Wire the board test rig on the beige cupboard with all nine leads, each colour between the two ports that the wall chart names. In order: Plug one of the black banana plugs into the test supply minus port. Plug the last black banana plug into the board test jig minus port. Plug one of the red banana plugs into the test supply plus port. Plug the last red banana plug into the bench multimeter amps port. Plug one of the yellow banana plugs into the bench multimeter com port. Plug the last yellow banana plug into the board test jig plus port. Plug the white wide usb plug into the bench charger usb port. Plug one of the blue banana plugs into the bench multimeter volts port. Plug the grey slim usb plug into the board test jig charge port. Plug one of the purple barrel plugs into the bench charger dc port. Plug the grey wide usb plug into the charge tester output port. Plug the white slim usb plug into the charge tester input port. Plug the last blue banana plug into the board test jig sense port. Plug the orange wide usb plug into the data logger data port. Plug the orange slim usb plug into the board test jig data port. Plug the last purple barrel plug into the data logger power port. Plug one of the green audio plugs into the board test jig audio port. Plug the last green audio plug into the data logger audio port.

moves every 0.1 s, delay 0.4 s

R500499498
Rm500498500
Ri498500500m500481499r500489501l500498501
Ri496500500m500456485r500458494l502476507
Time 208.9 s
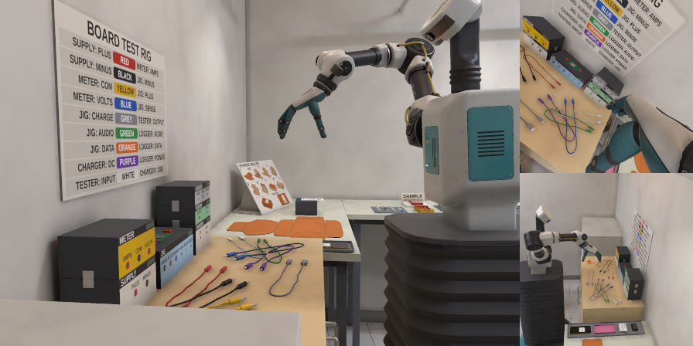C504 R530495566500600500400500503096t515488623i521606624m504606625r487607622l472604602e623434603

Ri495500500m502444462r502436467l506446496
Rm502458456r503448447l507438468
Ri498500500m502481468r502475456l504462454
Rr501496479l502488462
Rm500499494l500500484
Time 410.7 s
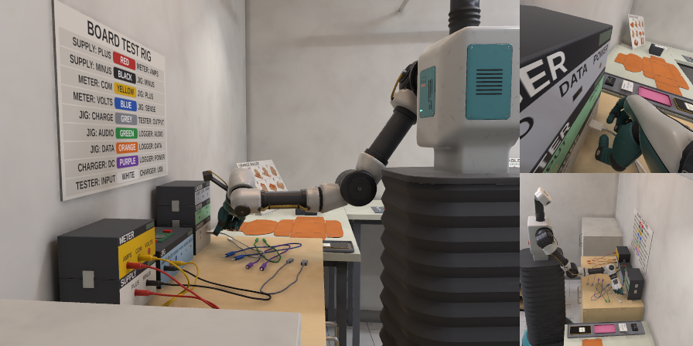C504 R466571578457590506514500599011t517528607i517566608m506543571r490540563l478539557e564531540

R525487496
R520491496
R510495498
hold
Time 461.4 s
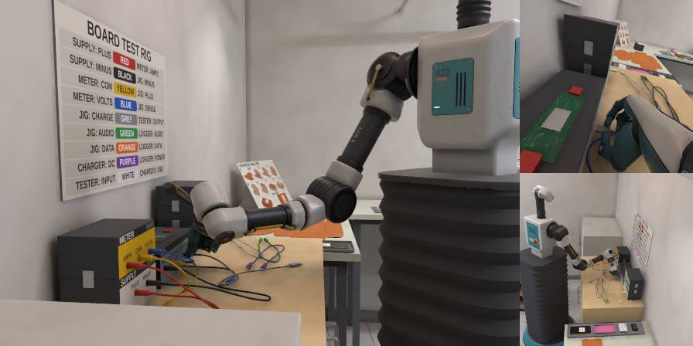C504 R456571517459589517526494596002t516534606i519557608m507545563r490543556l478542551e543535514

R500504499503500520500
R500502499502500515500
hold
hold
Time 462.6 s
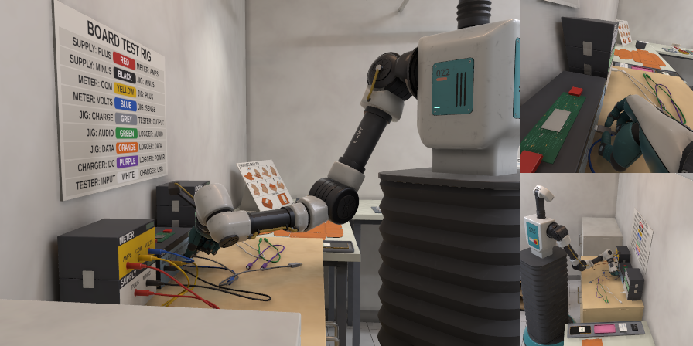C504 R455571517456588517526495596002t516534606i518557609m507545563r490543556l478542551e544536515

R499502500503500519500
R498499500501500506500
R497496500499500492500
R496493500497500482500t507520488
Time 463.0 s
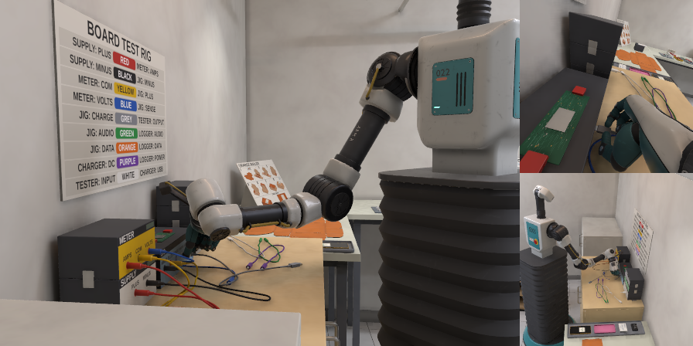C504 R455571517459590517526494596002t516534606i518557609m507545563r490543556l478542551e541534514

R495493500497500482500
R496496500499500494500
R497499500501500509500
R499503500503500519500
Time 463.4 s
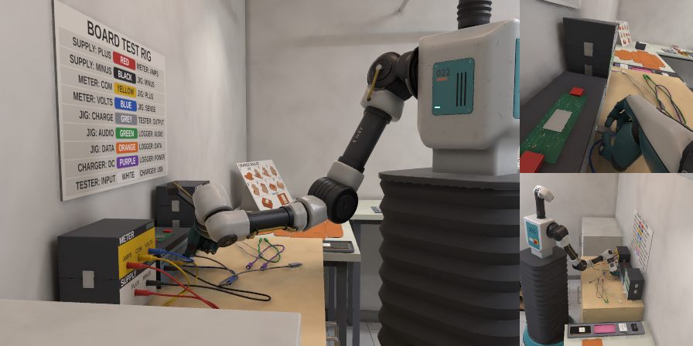C504 R455571518456588517526494596002t516534606i518557609m507545563r490543556l478542551e544535514

R499503500503500519500
R498500500501500506500
R497496500499500493500
R497495500498500490500
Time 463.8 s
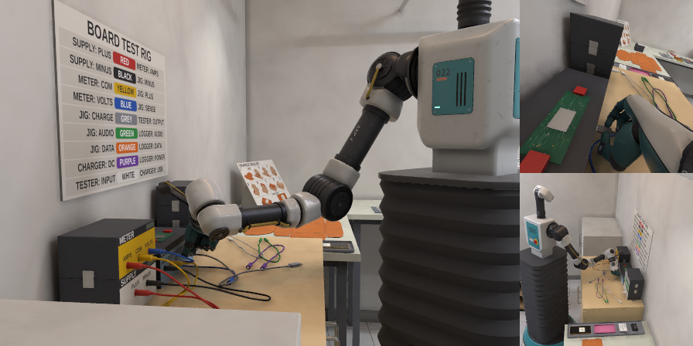C504 R455571517459590517526494596002t517534606i518557609m507545563r490543556l478542551e540534514

hold
R498497500500500499500
hold
hold
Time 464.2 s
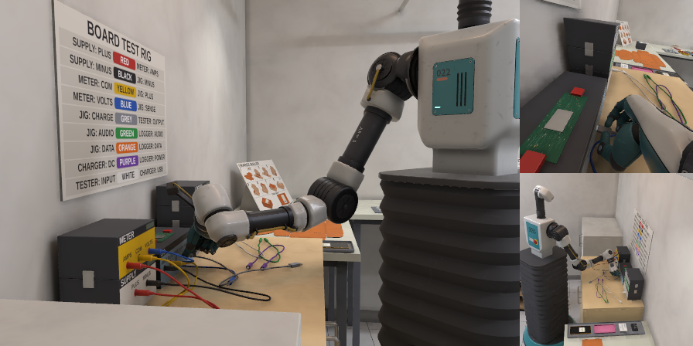C504 R454571517455588517526494596002t517534606i518557609m507545563r490543556l478542551e544535514

hold
Rt503511495i502490494
R499498499t500499500i500499500
Rt500498500i500502500
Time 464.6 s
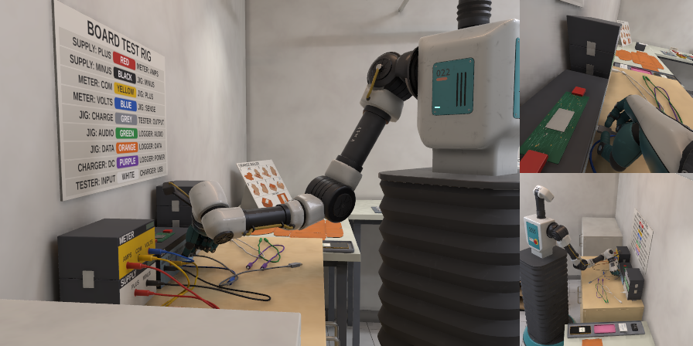C504 R454571517458589517526494596002t517534606i518557609m507545563r490543556l478542551e542535514

R500499499500499500500t500495500i499504500
R506500498498496500500t500495501i499505500
R512501498497493500500t500498500
R514503498495491500500t500501500i500503500m500499505r500499504l500499501
R512505499496491500500i500502499m500498507l501497503
R508504499497494500500i500501499m500498508r500497504l501497504
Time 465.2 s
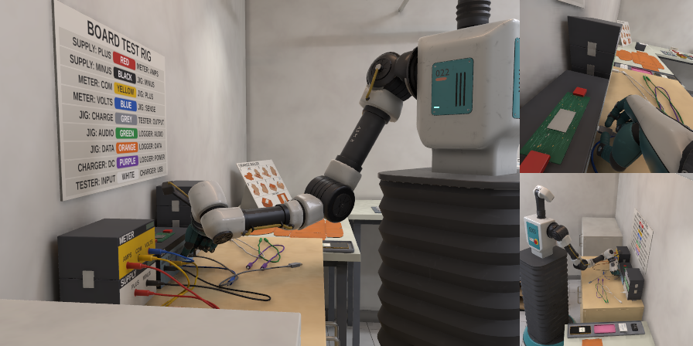C504 R454571517457589517525494597005t517532606i518559609m507545563r490543556l478542551e542534514

Rm500500506r500499505l501499505
Rm500501504r500499505
Rr500500504l500501503
Rm499500502l500500502
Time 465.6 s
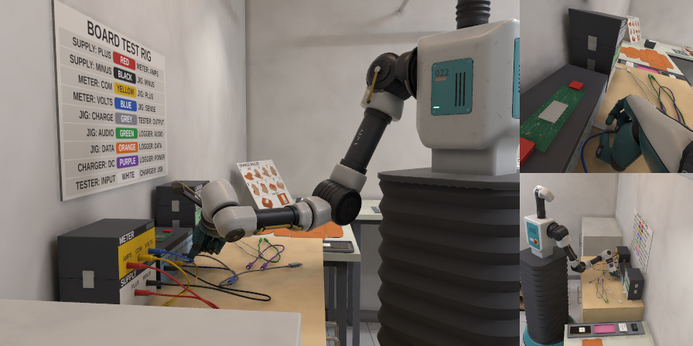C504 R458573516456590508516499599008t517531606i518563608m507544567r490542559l478541553e548537519

Rr500500501
Rr500500501
R501496500l501500501
hold
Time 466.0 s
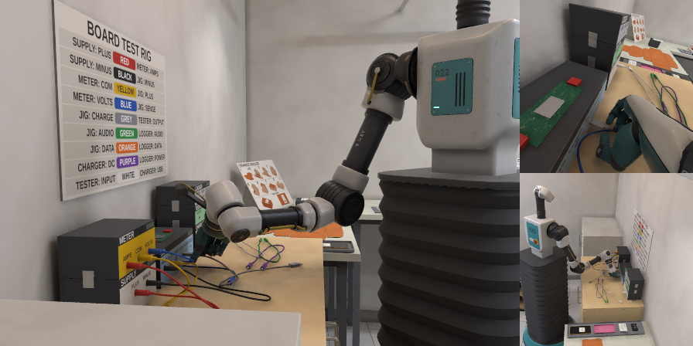C504 R459573516456590506513500599008t517531606i518563608m507544573r490540565l478539558e549538520

hold
hold
Rt500505500i500495500
hold
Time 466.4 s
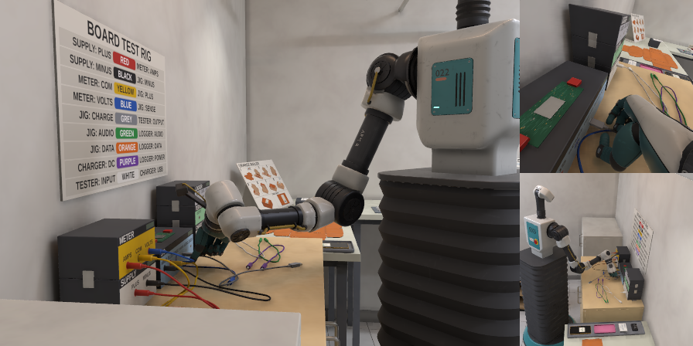C504 R459573516456590506513500599008t517531606i518563608m506543574r490540566l479539559e549538520

Ri501495500
Ri501495500
Rt500501500i501495500
Rt500501500i500495500
Rt500502500i500495500
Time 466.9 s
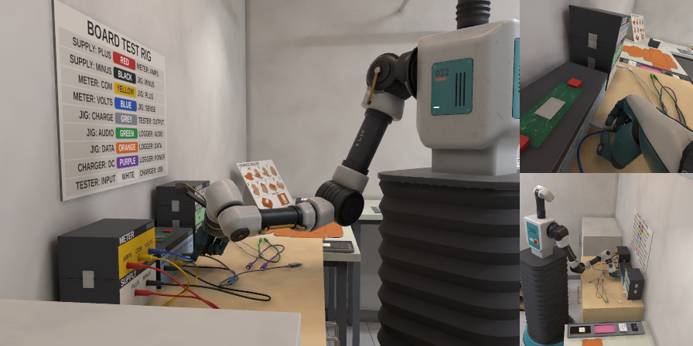C504 R459573516456590506513500599002t517535606i518560608m506543574r490540566l479539559e549538520

Rt500498499i500499499
Rt501503498i501495497m500500499r500500499l500500499
Rt501507496i502492495m500500497r500500497l500500497
Rt501509496
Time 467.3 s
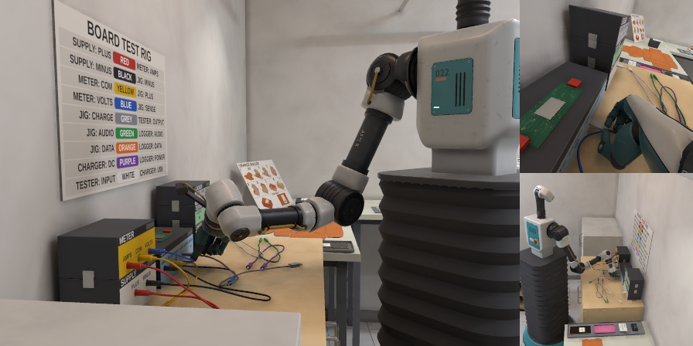C504 R459573516456590506513500599000t517536607i519555609m506543574r490540566l479539559e549538520

Ri501492496m500500497r500500497
R500497499m501500497r500500497l501501498
Rt500508496i501491495m501500497l501501498
Rt501508496m500500497r500500497l501501498
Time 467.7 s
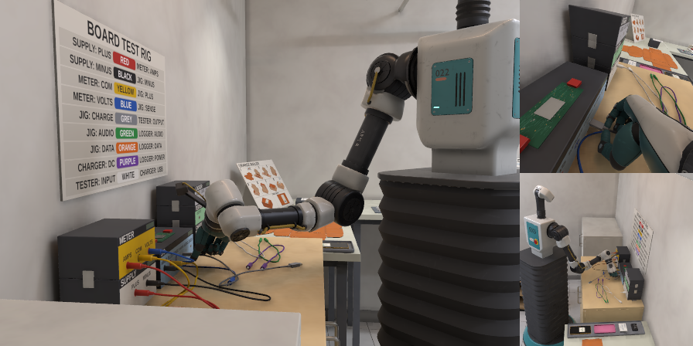C504 R459573516456590506513500599000t518537606i520553607m506543572r490540564l479539558e549538520

Rt501509496m500500497r500500497l500500498
Rt500510495i499491495m500500497l500500498
Rt500511494i499490494m500500497r500501497l500500498
R498499498t500512493i499489493l500501498
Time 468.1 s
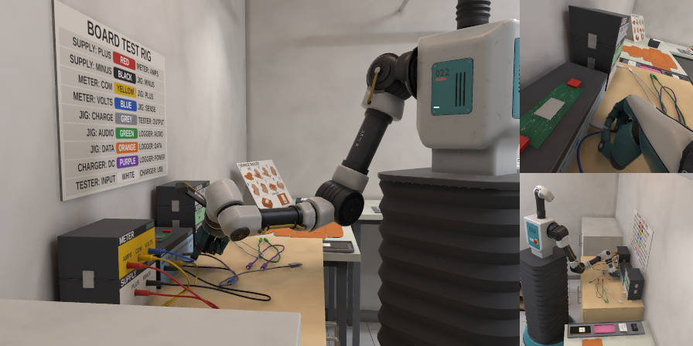C504 R459573516457590506514500599000t518538605i521553608m507543568r490540561l479540555e549538520

Ri502488492m500501498
Rr500501499l500501499
Rm500501499
hold
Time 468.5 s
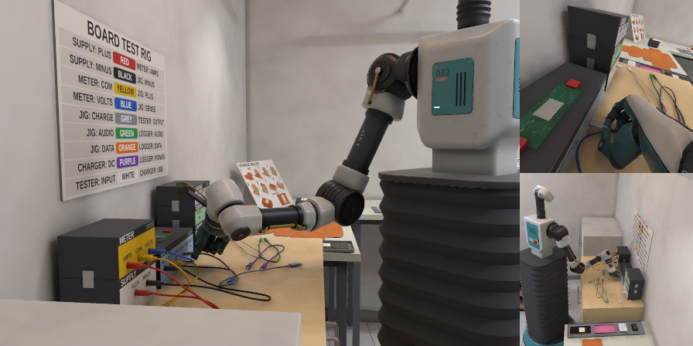C504 R459573517456590506514500599000t518538605i519552607m507543565r490541558l479540552e549538520

Rm500501499r499501499
hold
hold
hold
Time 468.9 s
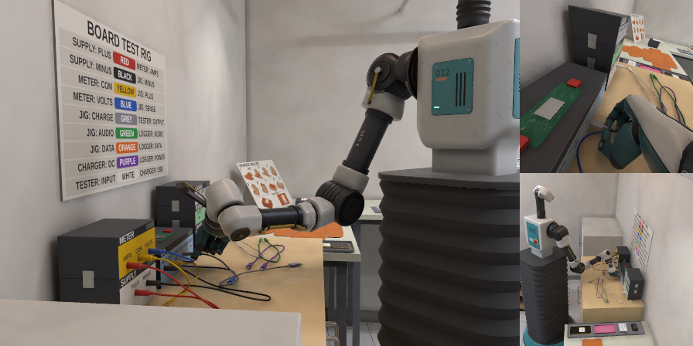C504 R459573516456590506514500599000t518538605i519552607m507544563r490542557l478542551e549538520

Rt501511494i502489493m500500501r500501500
Rt500504498i501497497m500500502r500500503l501499502
Rt500496501i499507500m500499507r500498508l501498506
Rt499492503i498510501m500497509r500498506l501498507
Rt499491503i498510501m500498508
Rt500494500m500500506r500500502l500500503
Rt500499499i500502500m500500502r500500502l500500502
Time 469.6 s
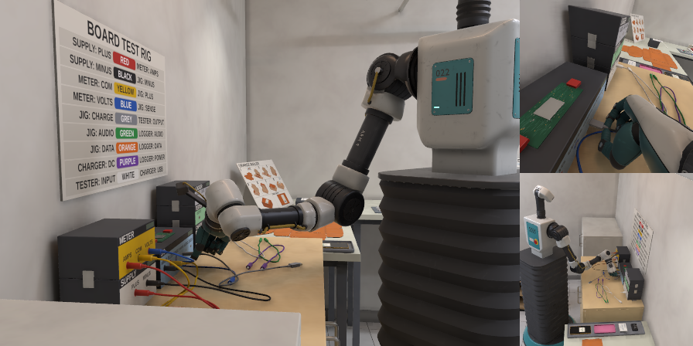C504 R459573516456590506514500599000t518538605i519554607m507545564r490542558l479541552e549538520

Rm500501501r500500502
Rr500500502
Ri500499500
R501497500
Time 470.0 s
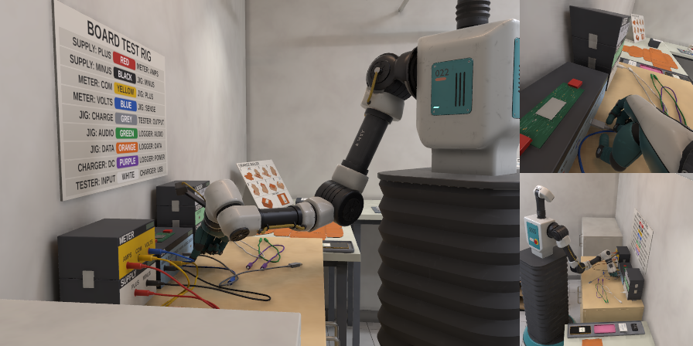C504 R458573516456590506513500599009t517530607i517564608m507543574r490540564l479539559e549538520

R501494500
R501492500
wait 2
R501498499
hold
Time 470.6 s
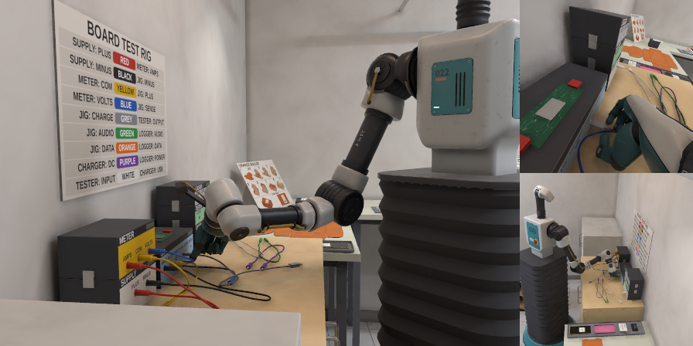C504 R458572516456590506513500599008t517531607i518563608m507544574r490540566l479539560e549538520

Rt500504500i501495500
hold
Rt500504500i501494500
Ri500494500
Rt500502500i500494500
Rt500500499i500499499
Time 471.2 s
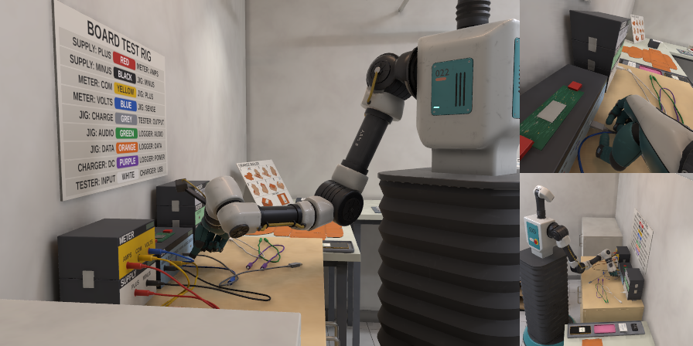C504 R458571516456590506513500599007t517531607i518562608m507544574r490540566l479539560e549538520

Rt500502497i501496496r500500499l500500499
Rt501508495i502491494m500500497r500500497l500500497
Rt502512493i503488492l501500497
Rm500500497r500500497
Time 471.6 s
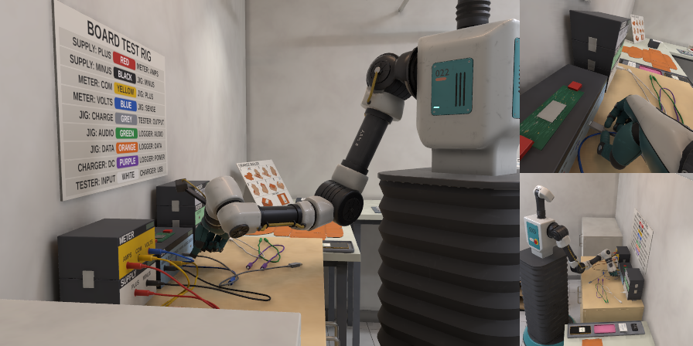C504 R459571516456590506513500599000t517535607i518556609m507544574r490540566l479539560e549538520

Rt502514492i503487492m500500497r500500497l501501498
Rm500500497l501500498
Rm500500497r500500497l500500498
Rm500500497l500500498
